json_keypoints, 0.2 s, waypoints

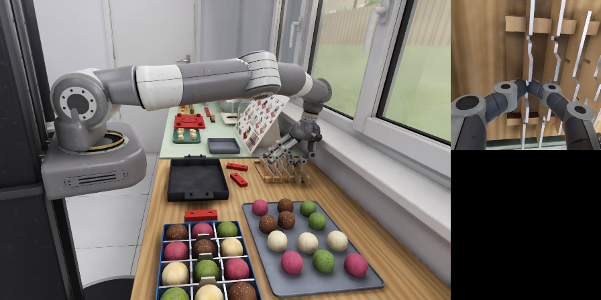R 757 84 44, -11 3 -99, -95 27 12, 0, tips 0 -10 175, 30 119 162, 0 10 178, -30 119 162. Base. Camera 84 -659 462, 40 84 -37, 91 -42 5
{"arm": {"points": [770.2, 79.8, 163.6, 766.1, 81.0, 43.3, 747.0, 86.5, 45.6], "thumb": [0.0, -10.1, 175.0], "index": [30.3, 118.8, 161.8], "middle": [0.0, 9.6, 177.7], "ring": [-30.3, 118.8, 161.8]}, "base": [0.0, 0.0, 0.000]}

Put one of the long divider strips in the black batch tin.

{"arm": {"points": [770.1, 78.9, 166.5, 766.1, 80.1, 46.1, 747.0, 85.5, 48.5], "thumb": [0.0, 17.9, 159.0], "index": [30.3, 110.8, 167.8], "middle": [0.0, -32.8, 149.5], "ring": [-30.3, 110.8, 167.8]}}
